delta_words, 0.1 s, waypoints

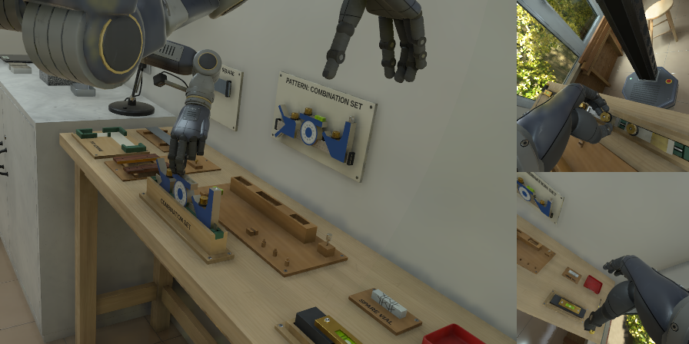R 150 92 680, 0 100 0, 83 0 56, 96, tips 15 -12 123, 21 106 124, 4 106 125, -13 107 122, -28 104 102. L -127 408 1093, 0 100 0, 13 0 99, 21, tips 15 -29 124, 23 -65 125, 6 -65 125, -10 -43 59, -22 -40 52. Base. Camera 534, 4 34 94, 99 -12 0

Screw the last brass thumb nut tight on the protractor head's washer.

R near 1 tipaway 0 L left 1 ccw 50 open 1t500500500i499499500m500499500r501502506l501502507 B500500500
